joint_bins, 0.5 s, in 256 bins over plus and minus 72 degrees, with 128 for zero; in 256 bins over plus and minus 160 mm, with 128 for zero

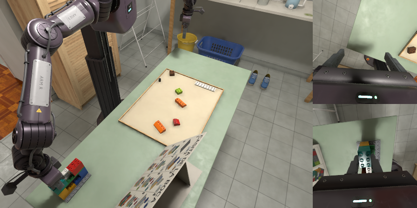R joints 69 101 -117 45 -54 35 -26, 88 -799 108, 0 0 -100, -95 33 0, 31. L joints -48 130 27 120 -54 10 149, 403 279 178, 0 0 -100, 0 -100 0, 110. Torso joints 801. Base. Camera 478 -962 795, -14 66 -74, 97 22 1

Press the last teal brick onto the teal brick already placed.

128 129 130 129 127 127 127 101 128 128 128 128 128 128 128 255 128 128 128 128
